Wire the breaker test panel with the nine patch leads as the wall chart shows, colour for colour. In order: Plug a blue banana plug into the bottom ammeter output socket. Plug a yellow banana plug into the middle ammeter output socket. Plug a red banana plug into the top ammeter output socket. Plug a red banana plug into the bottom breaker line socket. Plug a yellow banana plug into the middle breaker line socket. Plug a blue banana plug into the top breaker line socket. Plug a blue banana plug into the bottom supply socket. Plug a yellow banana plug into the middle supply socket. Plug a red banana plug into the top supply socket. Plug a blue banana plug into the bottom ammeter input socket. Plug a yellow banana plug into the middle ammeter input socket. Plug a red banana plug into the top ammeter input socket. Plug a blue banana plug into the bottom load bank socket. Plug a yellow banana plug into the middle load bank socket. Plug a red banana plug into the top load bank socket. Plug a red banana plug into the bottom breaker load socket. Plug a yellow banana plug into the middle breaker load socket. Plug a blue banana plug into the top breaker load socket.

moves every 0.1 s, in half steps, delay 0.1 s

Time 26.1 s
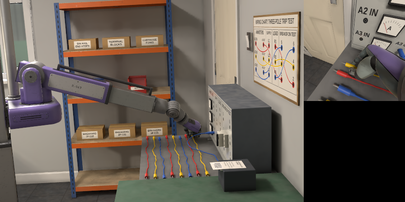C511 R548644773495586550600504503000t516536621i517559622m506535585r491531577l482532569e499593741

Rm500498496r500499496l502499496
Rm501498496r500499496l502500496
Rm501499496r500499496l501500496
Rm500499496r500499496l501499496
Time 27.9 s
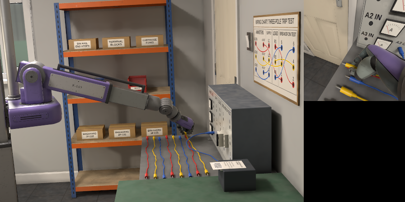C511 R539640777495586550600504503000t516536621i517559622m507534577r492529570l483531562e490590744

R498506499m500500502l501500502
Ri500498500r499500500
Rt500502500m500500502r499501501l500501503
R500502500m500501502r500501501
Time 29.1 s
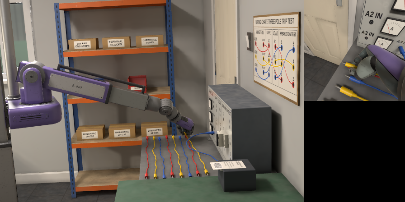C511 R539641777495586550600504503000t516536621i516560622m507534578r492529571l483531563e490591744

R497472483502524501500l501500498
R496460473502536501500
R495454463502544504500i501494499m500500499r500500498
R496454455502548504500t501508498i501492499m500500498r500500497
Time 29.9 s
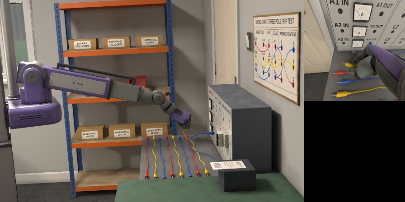C511 R539628762519585549587509451000t516536622i517559622m507533572r492529566l483531558e479577744

R498468441501550506500i502486496
R499468444502550504500
R499468444501550503500l501500500
R505470448499550504500
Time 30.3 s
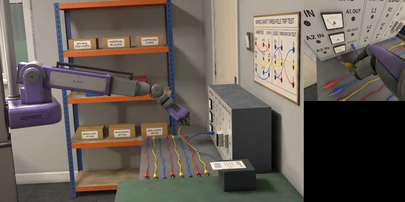C511 R539621751532585542564513425000t516536622i517558622m507533570r492528564l483531557e479571744

R512472453501550506500
R521478464501550506500
R530482472501550506500
R541488481501550506500
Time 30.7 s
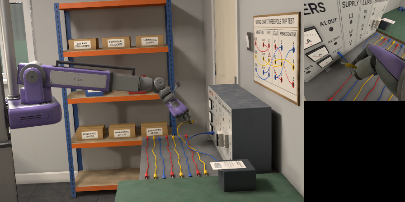C511 R543616741542586530534515407000t516536622i517558622m507533570r492528564l483531557e486566748

R545492489501546503500
R543494497501538503500
R532498499501526503500
R517498499501514503500
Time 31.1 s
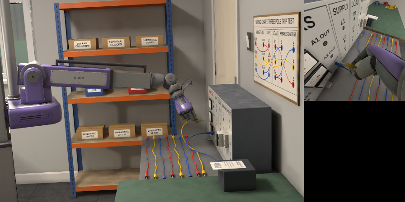C511 R552615739547587517505517402000t516536622i517558622m507533570r492528564l483531557e500565753

R506498499
Rt501511496i501492498
Rt501507498i500496499r500501499
Rt501508497m500500502l501500502
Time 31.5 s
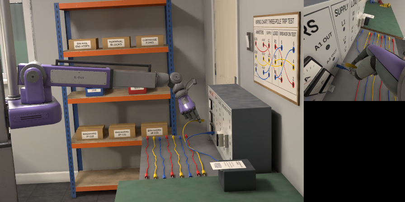C511 R553615739547587515501517401000t516536622i516559622m507533570r492528564l483531557e502565754

Rr500501500
Rt501508497m500500503l501500503
R508498498500502500500
R521496497499506502500
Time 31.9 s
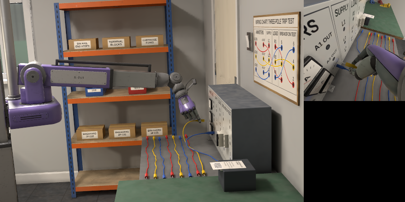C511 R553615739547587515501517401000t516536622i516559622m507533573r492529565l483531558e503565754

R530494498501508503500
R532494499501508503500
R527496499
R518496498
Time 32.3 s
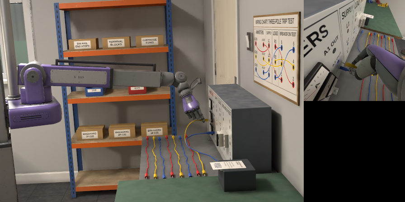C511 R559614739546588513496517402000t516536622i516559622m507533574r492529566l483531559e509564755

R511496498
Ri501494498r499500499
Ri501495499
Rt502507498i501494499
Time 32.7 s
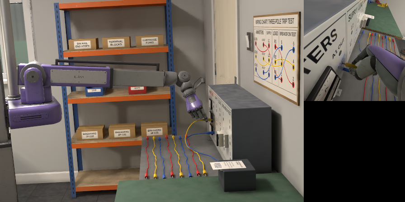C511 R562614739546588513495517402000t516536621i516560622m507533574r492529566l483531559e512564755

Rr500500499
Rt502508497i501490498
R504498501t503513495i502487496m500500499r500500498
R508498503t503514494i502487496m500500498l501500500
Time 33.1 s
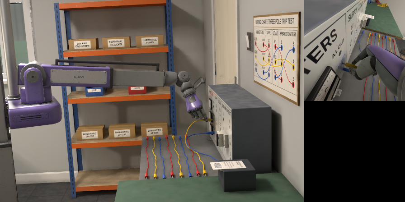C511 R562614739546588513495517402000t516536621i516559622m507533574r492529566l483531559e513564755

R512498503t503516493i503485495m500500497r500500497l500500499
R513498502t503519492i503481494
R516498501t505520491i504478492
R514500500t505523489i504474490l501500500
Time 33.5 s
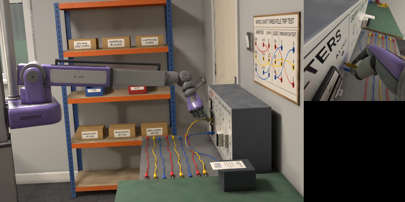C511 R564614740546588513495517402000t515538621i516560622m507533571r492529564l482531558e515564756

R516500501500500500500t506526487i505472488
R519500500t507528485i506469486l501500500
R521500502t508527485m500500499
R521500502t510527485
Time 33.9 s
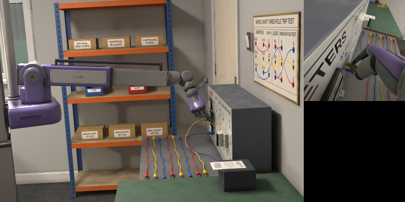C511 R566614740545588512494517402000t511539620i516560622m507533571r492529564l483531557e517564756

hold
hold
hold
R504500501t512527486i506470487
R498500499
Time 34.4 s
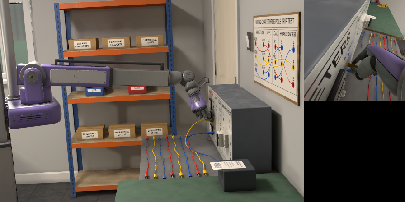C511 R567614740545588512494517402000t511539620i516560622m507533570r492529564l483531557e518564756

R497500498
R496498499
R496498499
hold
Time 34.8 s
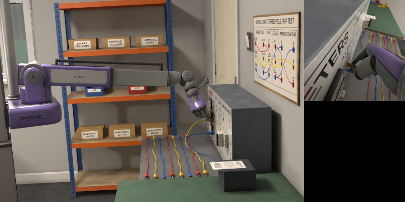C511 R566614740545588513495517402000t514539621i516560622m507533570r492529564l483531557e517564756

R498498499
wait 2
Rt505515494i502484495
Rt499500500i500501500r500500501
Rt500499500r500500501
Rr500500499
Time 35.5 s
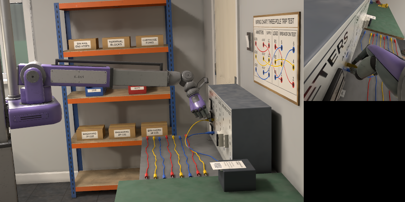C511 R566614740546588513495517402000t513537621i516561622m507533570r493529565l483531557e517564756

Rt501500499i500499500r500500499
Rt501499499i500501500
Rt501495500i499504501m500500501r500500501l500500501
Rt501491501i499508501m500502505r499500505l500499505
Ri499506500m500501510r499501509l500501509
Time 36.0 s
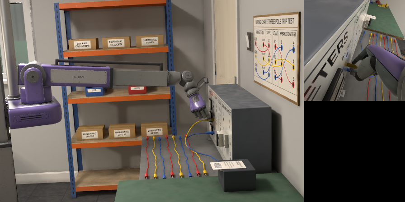C511 R566614740545588513495517402000t514534621i516565623m507533571r493529565l483531558e517564756

Ri500502500m500502512l500501506
R494490498i500499500r499502506
R484476499m500501503l500501502
R465466499501490498500m499501503r500501504l500501506
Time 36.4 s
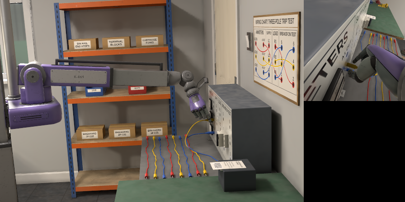C511 R565613740545588513495517402009t515527621i515568623m507535583r491531575l482531565e515562756

R445468497499474497500m499501503
R430474494498460496500t500503501i500497500m500501503
R426484496498450496500t501503499i501495499
R428496500499446494500t501512496i502486497m500499498r500499497l500500498
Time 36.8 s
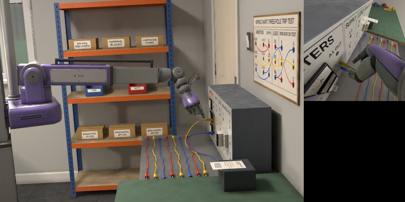C511 R554607740544587521516516403007t515529622i515566623m506536586r492531578l482532570e497559750

R438506507499446494500t500501500i500499500m500500501r500500499l500501501
R450516515499444494500t500506499i500497500m500500499r500500498l501500500
R463526523499444494500t502515495i502487496m500499496r500499496l501500498
R475536534499444494500t500497502i500504501m500501501r500500501l500500501
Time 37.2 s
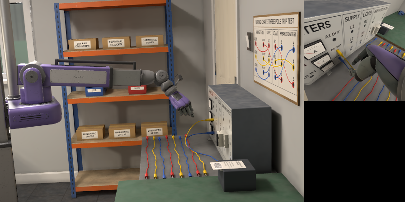C511 R542610742535586536553513416000t515536620i516559622m506536585r492531577l482532569e480562742

R489546543499446494500t499491503
R494554549499444494500m500501503
R496556550498444496500
R497556548499444494500i499501500
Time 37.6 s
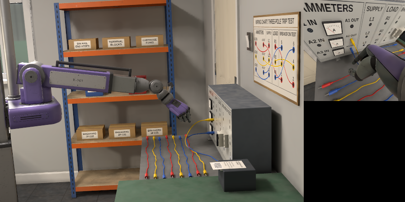C511 R539619752522586546582509443004t515531622i516564623m506536587r492531579l482532570e478572739

R497556548499444494500
R499554549499444494500
R497550551501446496500
R498544547499452497500
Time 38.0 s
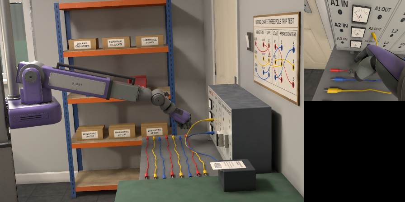C511 R537631763507587549598505479005t515530622i515564623m506536587r492531579l482532570e483582738

R499532535501464498500
R500518522501478498500
R498508511
R498502503502496501500
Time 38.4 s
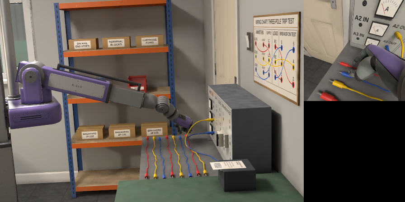C511 R537637769497587549600503501005t515530622i515564623m506536587r492531579l482532570e487587738

hold
hold
R500500500500500500500
hold
hold
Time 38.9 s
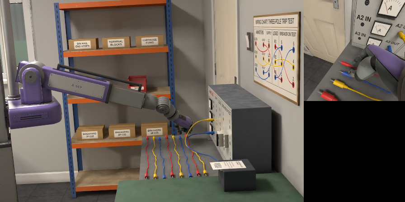C511 R537637769496587550600503502005t515530622i515564623m506536587r492531579l482532570e487587738

R498498499
R499498502
R506502513
R512506525
R515516529500502500500
R512522525t500502500i500498500
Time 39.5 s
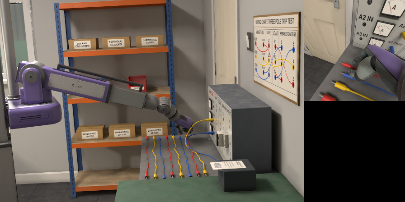C511 R539639773496587550600503502005t515530622i515564623m506536587r492531579l482532570e489589742

R507524514t501505499i501496499m500499499r500500498
R499520504t500502500i500499500m500499500r500500499
R498512499t500503499i500498499
Rt501506498i501494499m500499497r500499496l501500497
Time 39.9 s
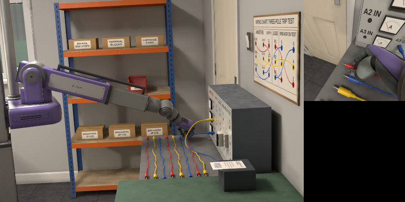C511 R540644776496587550600504501000t515533622i516562622m506536587r492531578l482532570e490593743

R498500499t500506498m500498496l501499496
Rt500503499i501497499m500498496r500499496
Rt499503499i500496499m500498496r500499496l501499496
Rt500504499m500499496r500499496
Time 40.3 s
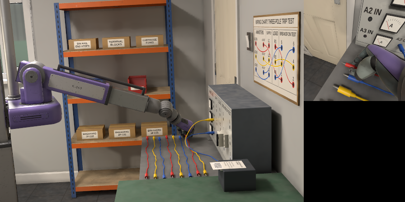C511 R540644776497587550600503501000t516536621i517559622m506534582r492530574l483531566e490593743

Rr500499496l501500497
Rm500500497r500500496
Ri501495499m500500497
Rr500500497
Rt500504499m500500498l501500500
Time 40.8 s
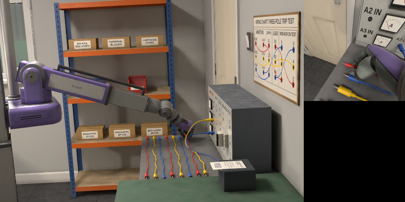C511 R540644776497587550600503501000t516536621i516559622m506533577r492530570l483531562e490593743

R498490499t500506499i501494499
R498474499r499500497l501500500
R485468490t501507498m500500499l500500499
R464478479t501508498
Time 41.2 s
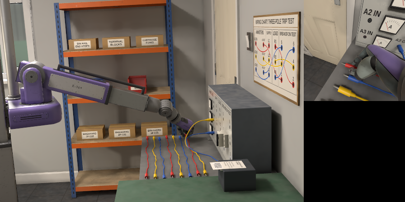C511 R540641776497587550600503501000t515536622i517558622m506533576r492529568l483531561e489589743

R453494474
R459504478m500500498r500500498
R477506487i500494498
Rr500500498l501500500
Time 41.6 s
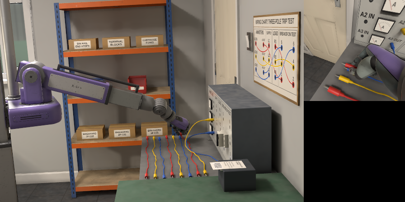C511 R531640771497587550600503501000t515536622i517558622m506533574r492529567l482531560e481589739

Ri501493498r500500497
R498498499
hold
Rt502507498i501494499
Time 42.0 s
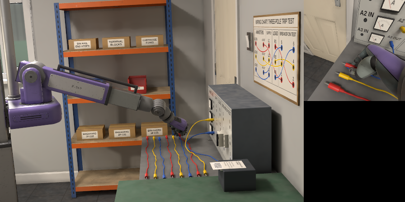C511 R531640771497587550600503501000t515536622i516559621m507533574r492529566l482530559e481589739

R499502497t501505498i500496499m500500501r499500500
R499506497t501504498i500497499m500500502r500500501l501501503
Rt500503499m500500504r500500503l501501504
R500504500t500503499i500498499m500501505r500501503l501501505
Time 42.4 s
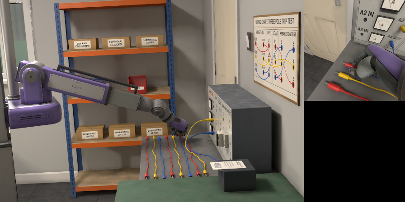C511 R531641771497587550600503501000t516536622i516559622m506533576r492529568l483531561e481590739

Rm500501504r499501503
Ri500499500m500501504r499500503l500500504
Rr500500502
Rt499502500m500501503r500500502l500501503
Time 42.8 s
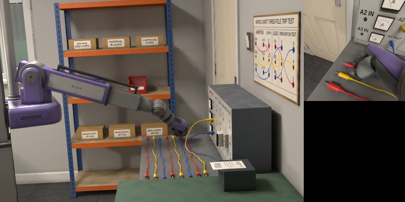C511 R531641771497587550600503501000t517536622i516560622m506534580r491530573l482531565e481590739

R498502499
Rl501501502
Rt499503499m500500501
hold
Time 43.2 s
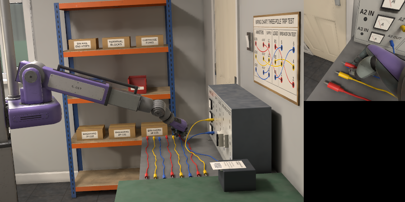C511 R531641771497587550600503501000t516535622i516560622m506535583r492530575l482532567e481590739

hold
Rt499505498i500497499r500501500l500500501
Rt500509497i501492498m500500499r500500499l501500500
Rt500514495i502486496m500499496r500499496l501500497
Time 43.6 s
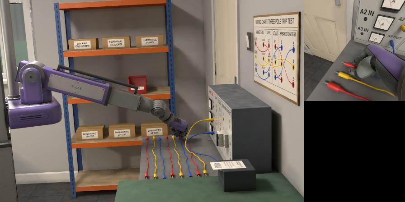C511 R531641771497587550600503501000t516536622i516560622m506535583r492531575l482532567e481590739

R498498499500502500500t500511496i502489497
R500486493502512501500t500507497i501493498m500499496r500499496l501500496
R503470485502522501500m500499496r500499496l501500496
R505452474501534503500m500499496r500499496
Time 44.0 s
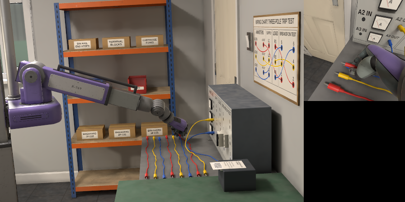C511 R531639769500586551600504493000t515536622i516559622m507533578r492529570l483531562e480588739

R505444467502542504500m500499496r500500496
R506440458502548504500t501508497
R508442455502550504500t501510497i501491498m500500497r500500497l501500499
R508442455502550504500t501511496i502490497m500500497r500500496l501500498
